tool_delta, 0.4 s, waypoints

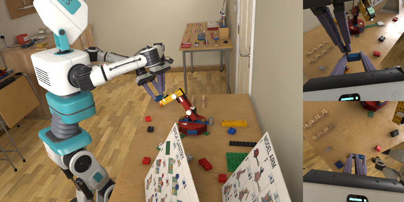R -5 668 1582, -1 100 1, -75 0 -66, 10. L -31 708 1579, 49 66 -57, -76 -1 -65, 53. Base. Camera 1607, -4 42 91, 99 10 0

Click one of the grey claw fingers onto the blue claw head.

R498500510500500500497 L503500499500501501495 B500500500
